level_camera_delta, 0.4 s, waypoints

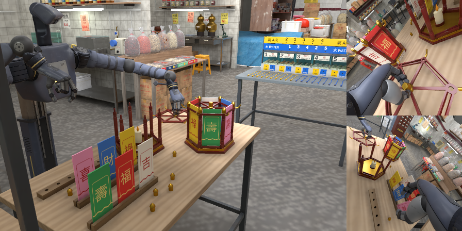R -418 300 1029, -1 100 0, 99 1 14, 40, tips 15 19 124, 24 74 125, 6 74 125, -10 40 66, -22 39 59. L 5 568 1628, 1 100 -1, -38 1 92, 15, tips 15 -31 124, 24 -61 125, 6 -60 125, -10 -40 60, -20 -39 54. Base. Camera 652, 0 34 94, 100 1 0

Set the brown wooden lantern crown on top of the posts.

R500500500500500500501t500500500i500500500m500500500r500500500l500500500 L498400498500500500486t502484495i498510497m499506498r500499497l500499498 B500500500
